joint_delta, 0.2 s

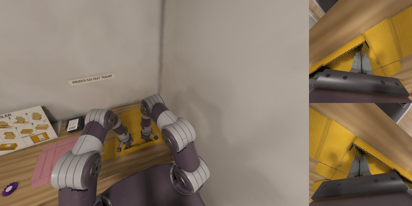R joints -13 39 39 90 0 12 -30, 403 -110 46, 0 0 -100, -68 73 0, 6. L joints -22 45 30 91 0 14 -22, 411 49 46, 1 0 -100, 69 72 0, 6. Torso joints 781. Base. Camera 18 -30 859, 66 -24 -71, -35 -94 0

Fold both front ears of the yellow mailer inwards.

R467489513521492474364494 L480489515521504481340494 T499 B500500500
